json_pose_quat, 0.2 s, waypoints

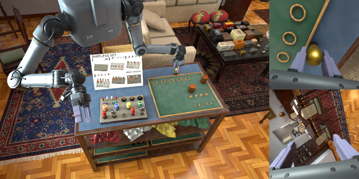R 525 -291 1295, 85 -22 -47, -37 38 -85, 94. L 150 639 890, 0 0 -100, -100 9 0, 40. Base. Camera 1038 -324 2030, -57 33 -75, 50 86 0
{"right": {"position": [0.525, -0.291, 1.295], "rotation": [0.369, -0.426, 0.744, -0.359], "gripper": 0.094}, "left": {"position": [0.150, 0.639, 0.890], "rotation": [0.001, 0.673, -0.739, -0.001], "gripper": 0.040}, "base": [0.000, 0.000, 0.000]}

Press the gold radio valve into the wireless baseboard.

{"left": {"position": [0.150, 0.639, 0.895], "gripper": 0.034}}
